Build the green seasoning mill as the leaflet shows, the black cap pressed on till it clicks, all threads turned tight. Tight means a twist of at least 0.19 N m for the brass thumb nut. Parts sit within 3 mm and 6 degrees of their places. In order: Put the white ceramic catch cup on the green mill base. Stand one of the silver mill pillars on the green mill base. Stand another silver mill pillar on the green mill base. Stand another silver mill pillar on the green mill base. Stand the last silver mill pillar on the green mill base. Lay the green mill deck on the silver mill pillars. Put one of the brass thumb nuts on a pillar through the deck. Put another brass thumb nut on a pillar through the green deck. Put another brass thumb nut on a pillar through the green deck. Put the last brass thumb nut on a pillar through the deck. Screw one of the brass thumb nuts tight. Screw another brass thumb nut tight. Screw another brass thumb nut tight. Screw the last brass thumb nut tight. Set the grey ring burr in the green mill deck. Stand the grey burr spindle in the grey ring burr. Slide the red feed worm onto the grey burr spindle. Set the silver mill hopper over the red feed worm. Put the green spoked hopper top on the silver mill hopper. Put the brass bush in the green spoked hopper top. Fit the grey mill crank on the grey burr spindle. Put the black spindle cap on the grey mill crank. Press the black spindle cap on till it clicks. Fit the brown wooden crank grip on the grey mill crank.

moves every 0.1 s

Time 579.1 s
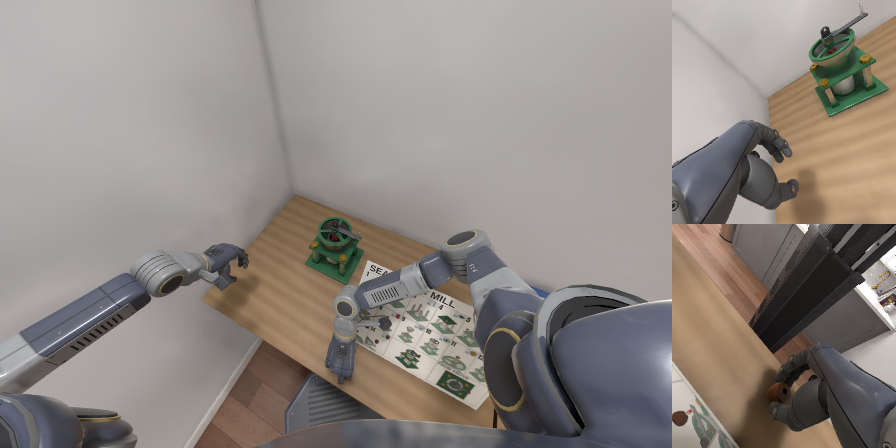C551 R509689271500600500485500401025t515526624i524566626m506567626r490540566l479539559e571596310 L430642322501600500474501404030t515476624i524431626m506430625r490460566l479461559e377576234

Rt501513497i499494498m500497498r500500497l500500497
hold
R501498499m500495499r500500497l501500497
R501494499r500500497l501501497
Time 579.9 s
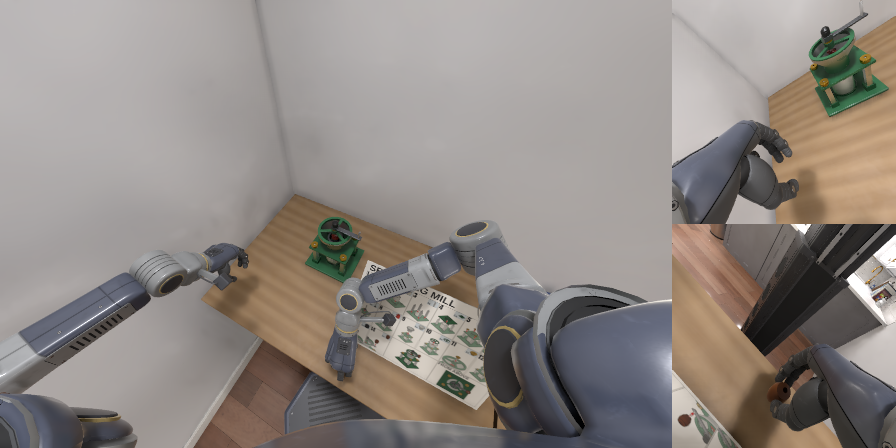C551 R509681273500600500480500402023t515528624i524566626m506567625r491540560l479540554e576590312 L430642322501600500474501404030t515476624i524431626m506430625r490460566l479461559e377576234

R503455515499518500500r500501498l500501498e531474500
R504454516499519500500e533474496
R504453517500520501500t501513497i499493498m500495498r499501499l500501499e532473493
R503453518500521501500t501514496i499492497m500494498r499501499l500501499e531472491
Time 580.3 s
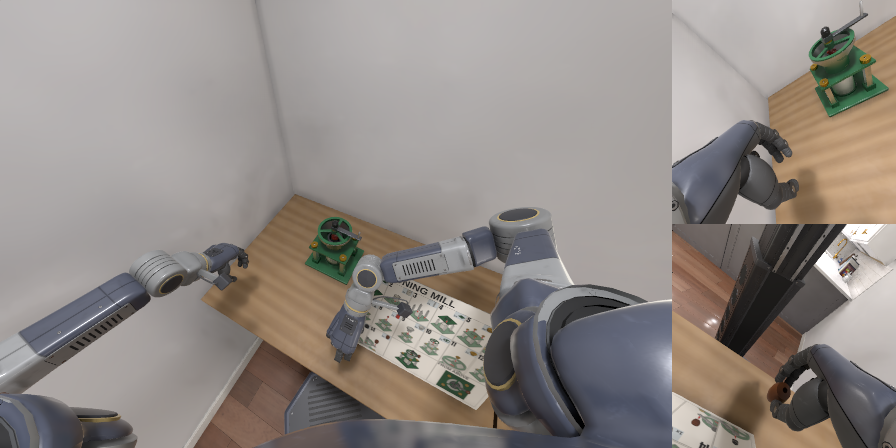C551 R510659281499600499451499413023t515528624i524565626m506567625r490541558l479541552e590578311 L430642322501600500474501404030t515476624i524431626m506430625r490460566l479461559e377576234

R503453518499521500500e529473489
R503453518499521500500r500501499e527474487
R503453517500521500500i499493498r500501499e525473486
R503453517500521500500e521473486
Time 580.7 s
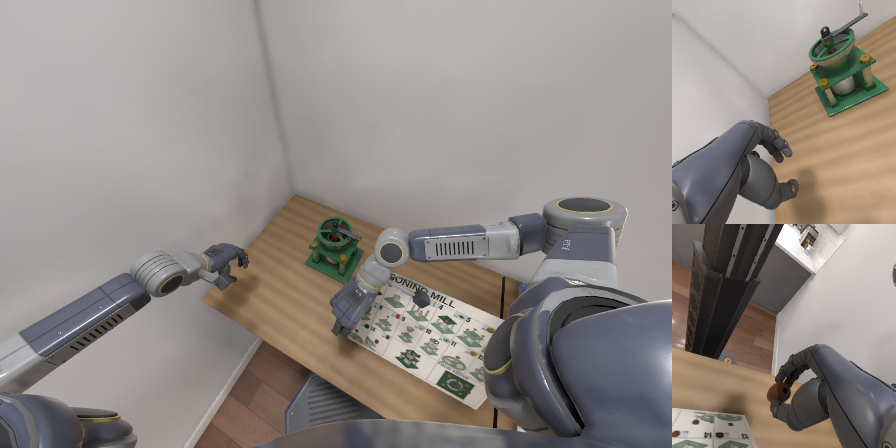C551 R511638289499600499426498433022t515529624i524565625m506566625r490542557l478542551e602566306 L430642322501600500474501404030t515476624i524431626m506430625r490460566l479461559e377576234

R503455519499521501500e521473484
R504460522499521501500
R504470527500520500500
R505480534500520500500
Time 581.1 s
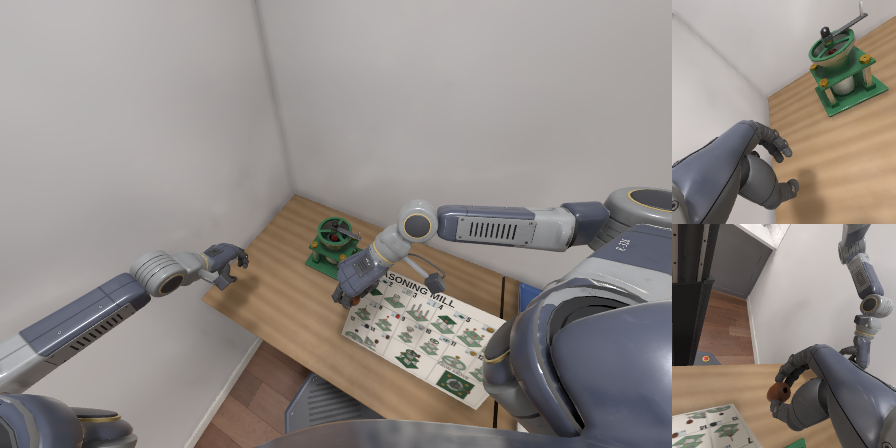C551 R512621299498600499409497459022t515529624i524565625m506566625r490542556l478542551e610556299 L430642322501600500474501404030t515476624i524431626m506430625r490460566l479461559e377576234

R506489541500520501500e507493491
R507496545500521501500e503495495
R507500548500521501500e500498499
R507501548500521501500e499500501
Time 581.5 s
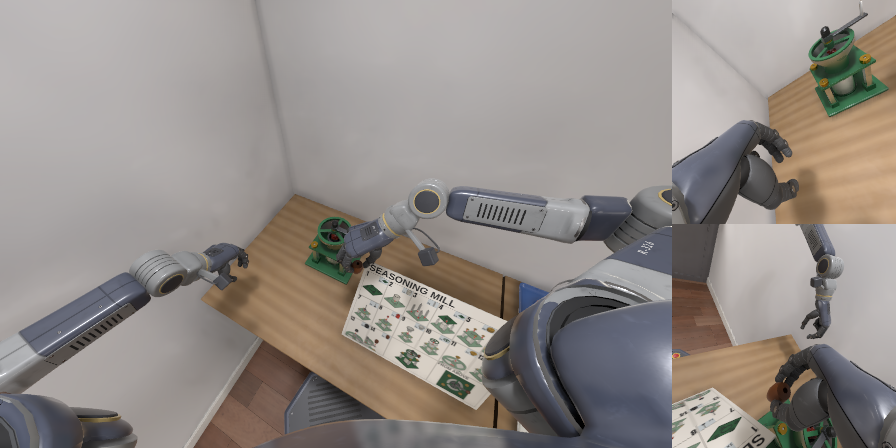C551 R515618319496600499401496489022t515529624i524565625m506566625r490542556l478542551e612553296 L430642322501600500474501404030t515476624i524431626m506430625r490460566l479461559e377576234

R507503547501521500500e497498504
R507507546501521500500e496498506
R507510546501521501500e494499508
R507512545501520501500
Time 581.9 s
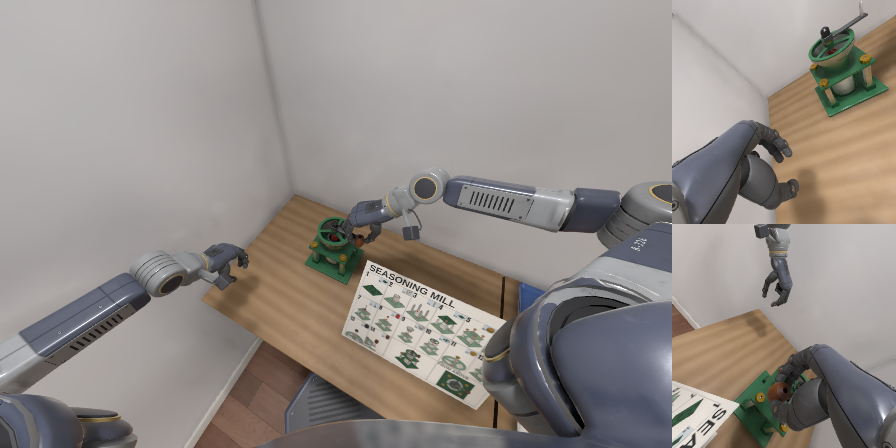C551 R517621340495600501402495521022t515529624i524565625m506566625r490542556l478542551e611553299 L430642322501600500474501404030t515476624i524431626m506430625r490460566l479461559e377576234

R506513539501518500500
R505513531501515500500
R504511521501510500500
R502508510501505500500
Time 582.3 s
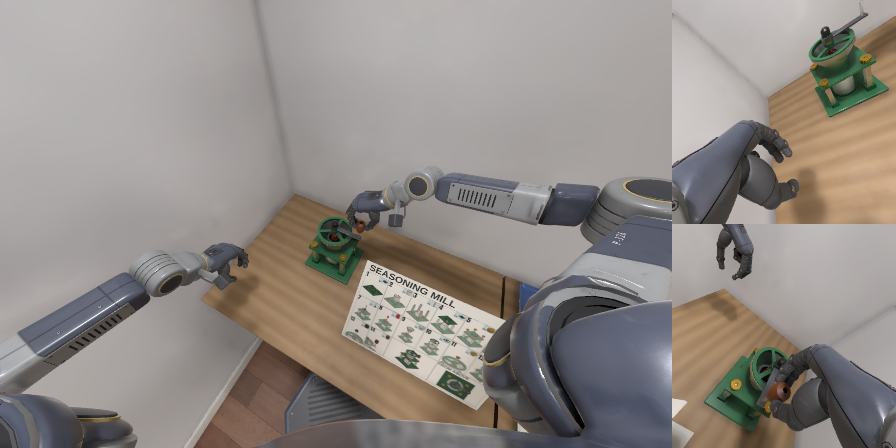C552 R519627354495600502410495542022t515529624i524565625m506566625r490542556l478542551e607554302 L430642322501600500474501404030t515476624i524431626m506430625r490460566l479461559e377576234

R501504503e496500504
hold
hold
hold
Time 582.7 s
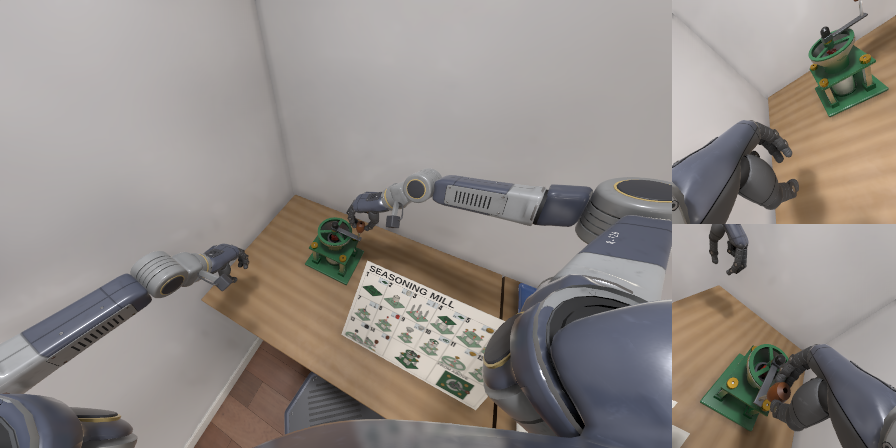C551 R519629356495600502410495544022t515529624i524565625m506566625r490542556l478542551e607555303 L430643322501600500474501403030t515476624i524431626m506430625r490460566l479461559e377576234

hold
hold
hold
R500499498
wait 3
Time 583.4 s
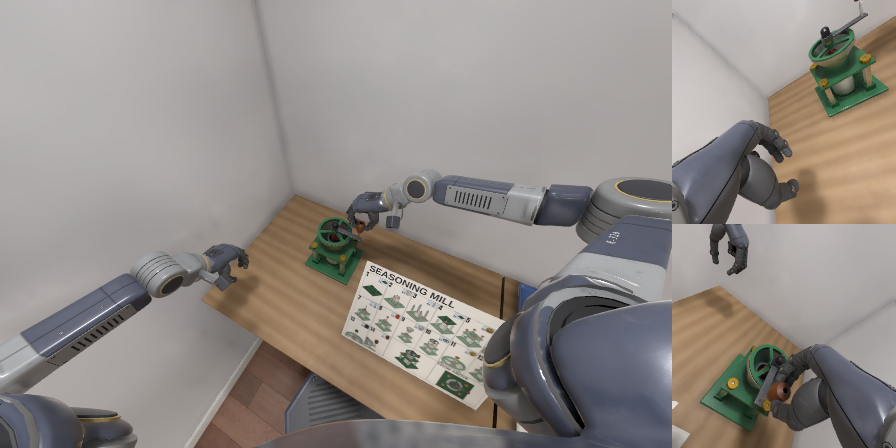C551 R519629356495600503410495544022t515529624i524565625m506566625r490542556l478542551e607555303 L430643322501600500474501404030t515476624i524431626m506430625r490460566l479461559e377576234

R500499498499501500500
R500500498t502514496m499494497r500501499
R500503498
R500506498
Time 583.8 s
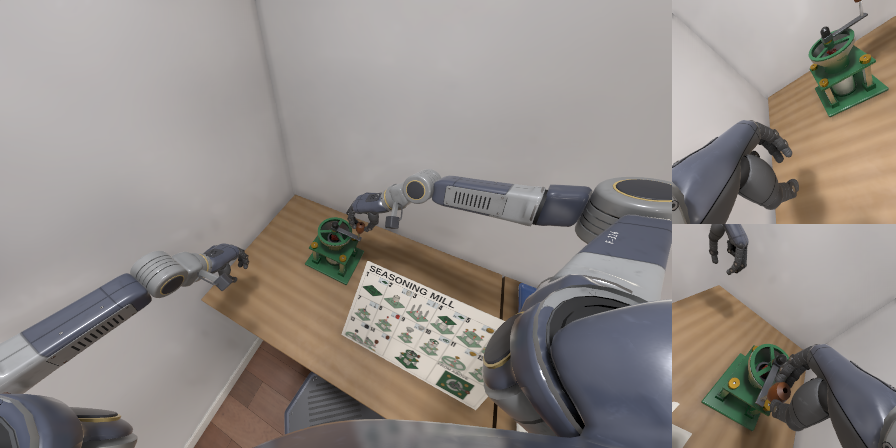C551 R519630355496600502411495544022t515529624i524565625m506566624r490543556l478542551e607555303 L430643322501600500474501404030t515476624i524431626m506430625r490460566l479461559e377576234

R500511499
R500514499
R499515499
R500515498
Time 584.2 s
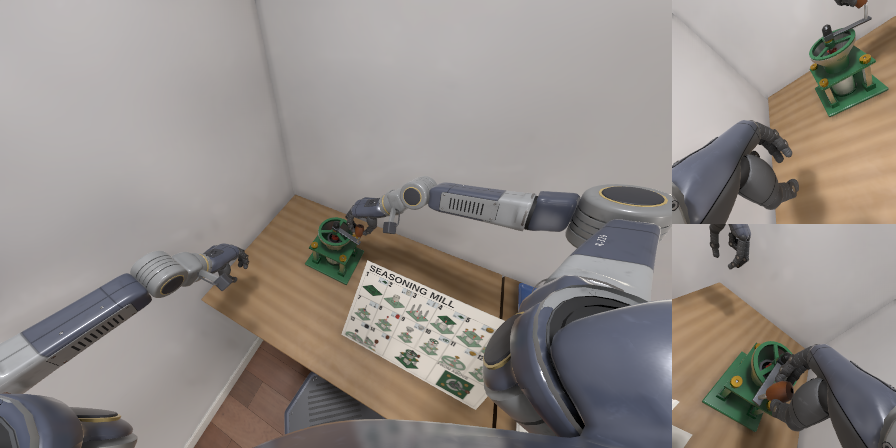C551 R519635355495600502411495544022t516529624i524565625m505567624r490543556l478542551e606559304 L430643322501600500474501404030t515476624i524431626m506430625r490460566l479461559e377576234

R500511498500501500500e497503503
R500504498500502500500t500508498i499495499m501496499
hold
R500499498
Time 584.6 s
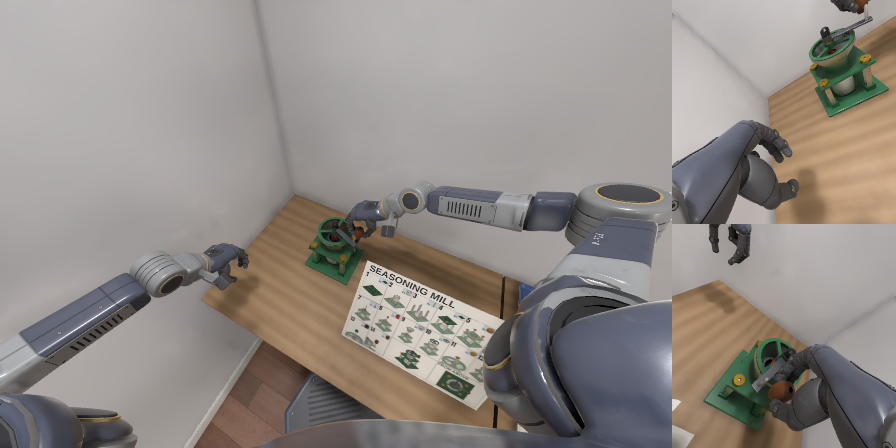C551 R519637355496600501411495546022t515529624i524565625m506567624r490543556l478542551e605558304 L430642322501600500474501404030t515476624i524431626m506430625r490460566l479461559e377576234

hold
hold
hold
hold
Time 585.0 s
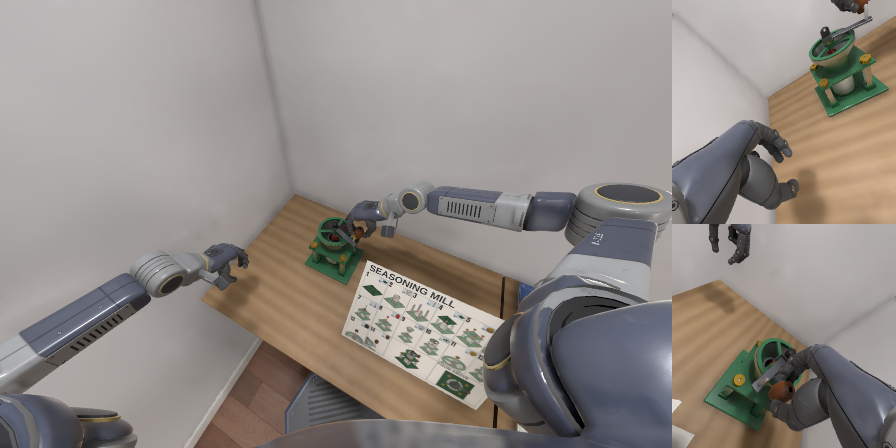C551 R519637355496600501411495546022t515529624i524565625m506567624r490543556l478542551e605558304 L430642322501600500474501404030t515476624i524431626m506430625r490460566l479461559e377576234

R501497499
R501493499
R500489499501503500500
R500488499501507499500
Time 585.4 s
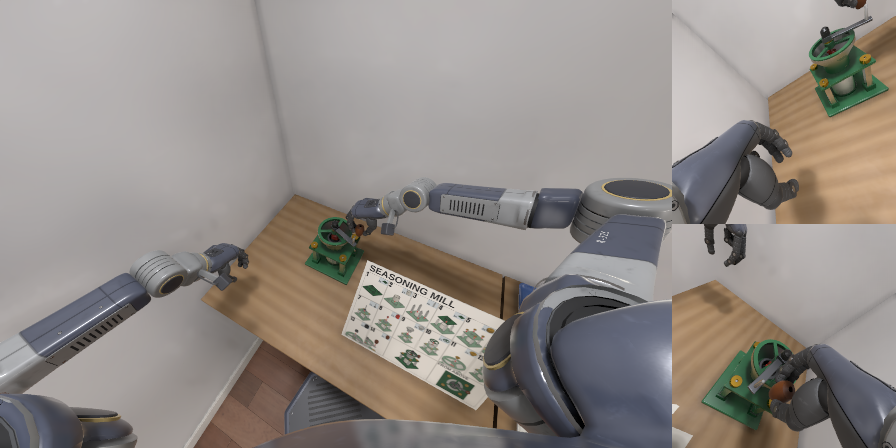C551 R519635355496600502412495548022t515529624i524565625m506567624r490543556l478542551e606556304 L430642322501600500474501404030t515476624i524431626m506430625r490460566l479461559e377576234

R500489497502511498500
R499490496502514497500e492474507
R495493493503517498500e498500502
R494496492503519498500t501510498i499493498m500495499
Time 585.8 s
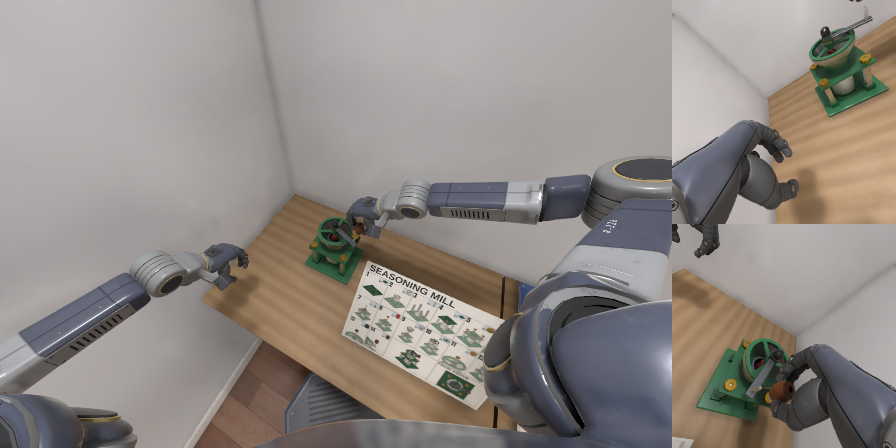C551 R518631353501600506426496567022t515529624i524565625m506567624r490543556l478542551e604548305 L430642322501600500474501404030t515476624i524431626m506430625r490460566l479461559e377576234

R494497491504519498500t501511497
R494498490504519497500t501513497m499494498
R493499490504518497500
R493500492503515498500
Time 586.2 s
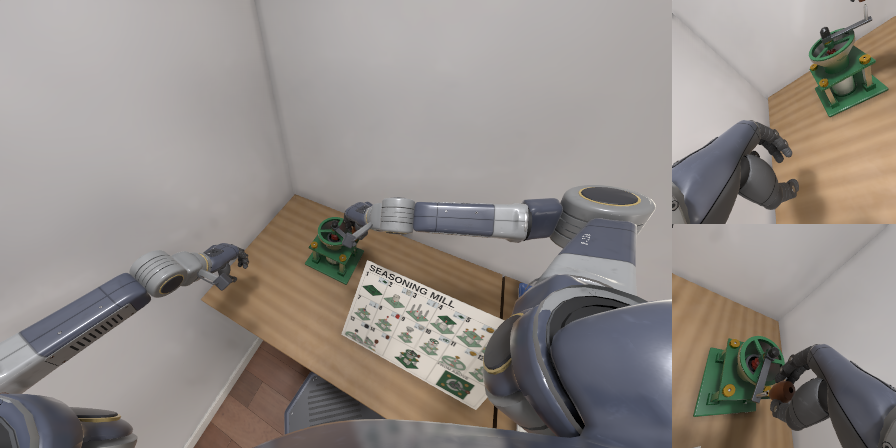C551 R515630350507599511446495584021t515529624i524565625m505566624r490543556l478542551e602562306 L429642322501600500474501404030t515476624i524431626m506430625r490460566l479461559e377576234

R495500494502510499500i499493498
R498500496501505499500
R500500498501502499500
hold
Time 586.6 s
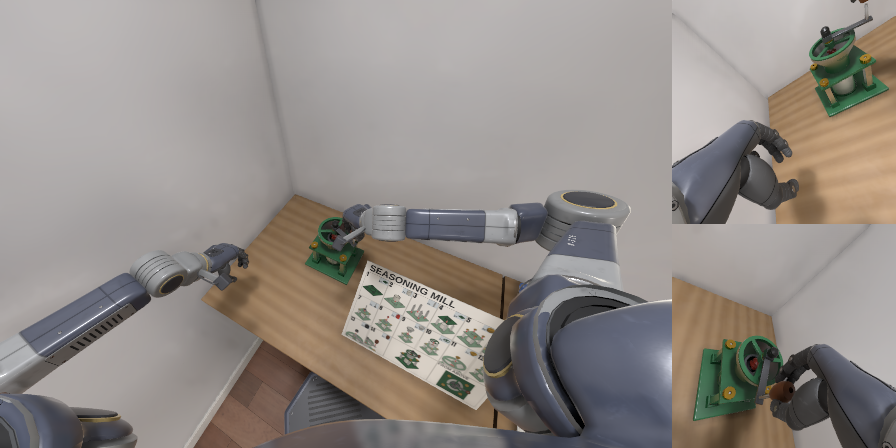C551 R514630349509599512453493588021t515529624i524565625m505566624r490543556l478542551e600566308 L430642322501600500474501404030t515476624i524431626m506430625r490460566l479461559e377576234

hold
hold
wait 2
R500500498
hold
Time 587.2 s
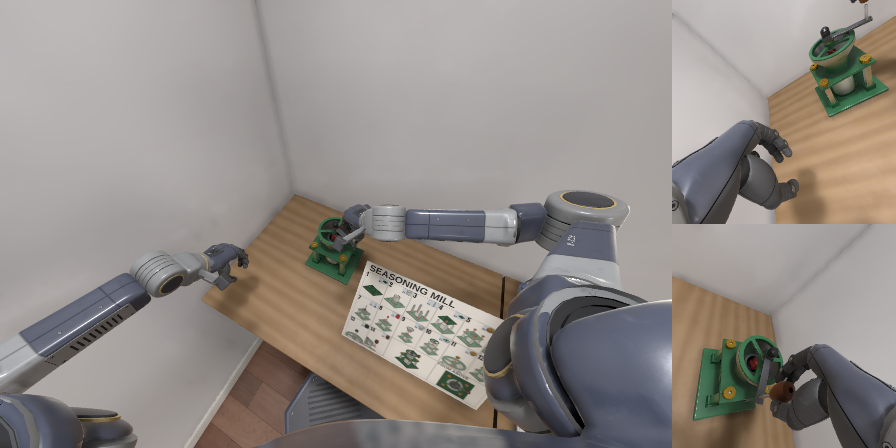C551 R514630349509599512452494588021t515529624i524565625m505566624r490543556l478542551e600566308 L430642322501600500474501404030t515476624i524431626m506430625r490460566l479461559e377576234

R500499497
hold
R501501498
R501502499
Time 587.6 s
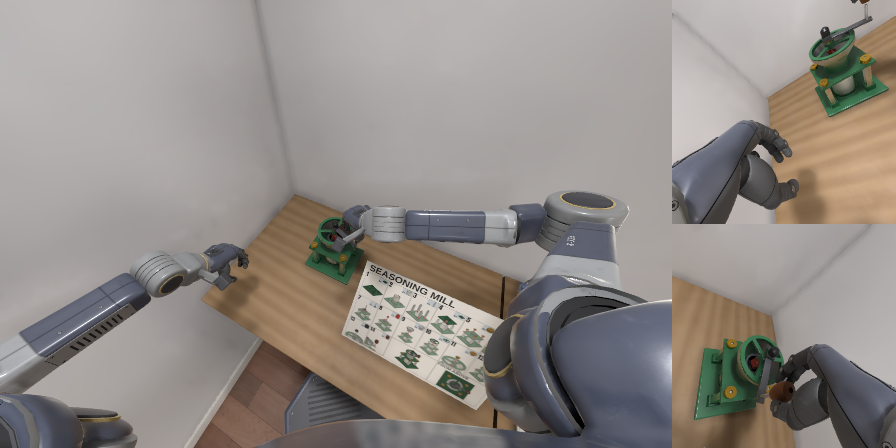C551 R514631348509599512452494588021t515529624i524565625m505566624r490543556l478542551e600566308 L430642322501600500474501404030t515476624i524431626m506430625r490460566l479461559e377576234

R500503499e499499502
R500504499
R500503499
R500502499
